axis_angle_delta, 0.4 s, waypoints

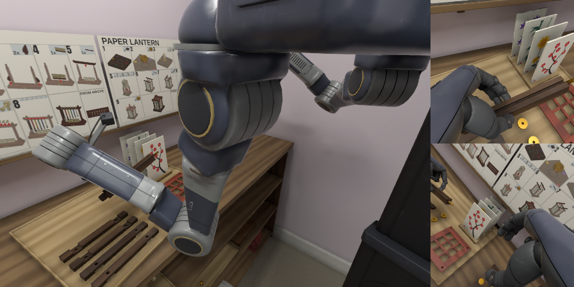R 493 -75 343, -1 24 -97, 63 76 17, 56, tips 15 11 124, 23 82 126, 6 82 125, -10 40 66, -21 39 60. L 450 300 146, 4 -62 -78, -95 -27 16, 17, tips 15 -30 124, 24 -62 125, 6 -62 125, -10 -42 56, -22 -42 51. Base. Camera -128 366 498, 76 -50 -41, -54 -84 3

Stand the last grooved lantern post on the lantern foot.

right position: -2.7 2.2 5.7; rotation: 0.42 -0.14 0.90 20.3; gripper: 5.6; thumb: 0.1 -0.1 0.0; middle: 0.0 0.0 0.0; ring: 0.0 0.0 0.0; little: 0.1 0.0 0.0
left position: 0.3 -13.1 5.8; rotation: -0.91 0.05 -0.41 25.5; gripper: 0.2; thumb: 0.1 -1.5 -0.4; index: -0.1 0.7 -0.2; middle: -0.1 0.8 -0.3; ring: 0.0 0.0 0.0; little: 0.0 0.0 0.0
base: 0.0 0.0 0.0
